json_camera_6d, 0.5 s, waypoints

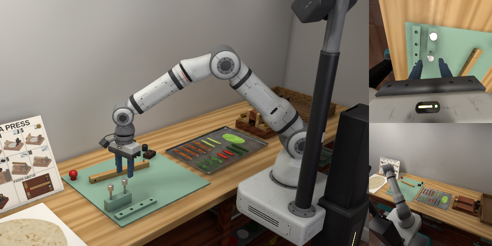R -212 173 1469, -4 91 40, -82 -26 52, 42. Base. Camera 890, 4 -92 -40
{"arm": {"position": [-0.212, 0.173, 1.469], "rotation": [-0.578, 0.309, -0.755, -0.815, -0.260, 0.517], "gripper": 0.042}, "base": [0.000, 0.000, 0.000]}

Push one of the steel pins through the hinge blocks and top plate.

{"arm": {"position": [-0.215, 0.204, 1.481], "rotation": [-0.570, 0.300, -0.765, -0.820, -0.255, 0.512], "gripper": 0.042}, "base": [0.000, 0.000, 0.000]}
